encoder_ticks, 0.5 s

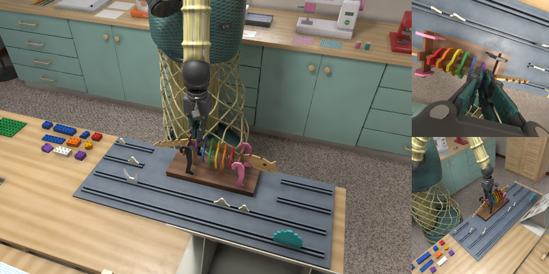R joints 143 0 -13 122 20 -24 16, 611 -325 195, 0 1 -100, -71 -70 -1, 6. Torso joints 650. Base. Camera 1408 -691 935, -68 33 -66, 45 89 -1
3679,2051,1900,3433,2279,1780,2230,6,650,0,0,2048

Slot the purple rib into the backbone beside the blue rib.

3671,2048,1904,3437,2282,1802,2231,0,650,0,0,2048
